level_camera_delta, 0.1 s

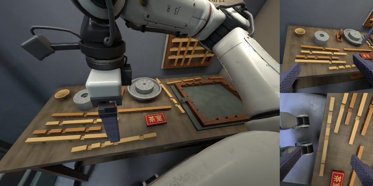R -74 239 161, -8 100 -2, -18 0 98, 120. L -389 114 -45, 21 55 81, 93 -37 1, 128. Base. Head -26 42. Camera 1246, 0 67 74, 100 0 0

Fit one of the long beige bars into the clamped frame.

R510544502497500514469 L500500500 B500500500
